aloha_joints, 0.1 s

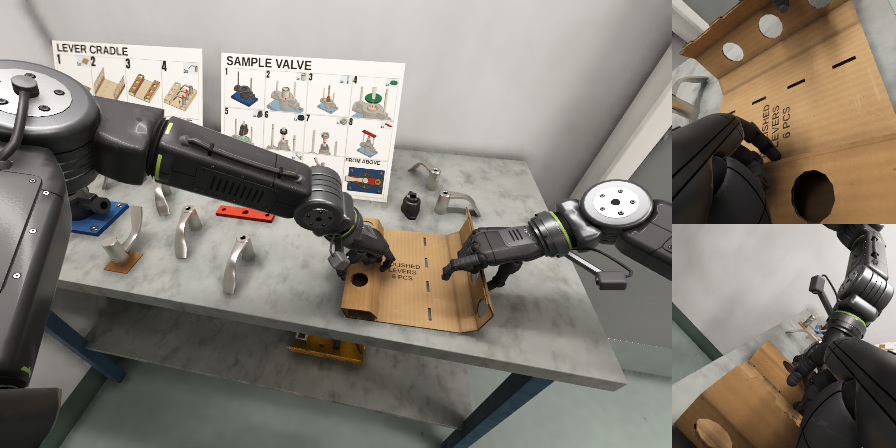R joints 79 57 -83 100 135 -62 -71, 455 -129 951, -5 32 -95, -17 93 32, 43, tips 12 1 100, 12 77 100, 5 36 62, -8 34 55, -18 33 50. L joints 110 29 -125 108 89 -33 20, 482 33 896, -5 10 -99, -51 85 12, 43, tips 11 -2 99, 12 -77 100, 5 -36 62, -9 -34 55, -18 -33 50. Torso joints 674. Base. Camera 133 15 1349, 71 14 -69, 20 -98 0
[1.926, 0.514, -2.175, 1.888, 1.551, -0.574, 0.348, 0.53, 0.011, -0.002, 0.099, 0.012, -0.077, 0.100, 0.005, -0.036, 0.062, -0.009, -0.034, 0.055, -0.018, -0.033, 0.050, 1.372, 0.989, -1.452, 1.749, 2.353, -1.083, -1.246, 0.54, 0.012, 0.001, 0.100, 0.012, 0.077, 0.100, 0.005, 0.036, 0.062, -0.008, 0.034, 0.055, -0.018, 0.033, 0.050, 0.674, 0.000, 0.000, 0.000]

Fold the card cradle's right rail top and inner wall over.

[1.917, 0.505, -2.177, 1.875, 1.565, -0.582, 0.335, 0.35, 0.011, -0.005, 0.099, 0.012, -0.074, 0.101, 0.005, -0.037, 0.064, -0.009, -0.034, 0.056, -0.017, -0.033, 0.050, 1.377, 0.980, -1.448, 1.761, 2.351, -1.059, -1.218, 0.50, 0.012, 0.003, 0.100, 0.012, 0.077, 0.101, 0.005, 0.036, 0.062, -0.008, 0.034, 0.055, -0.017, 0.033, 0.049, 0.673, 0.000, 0.000, 0.000]
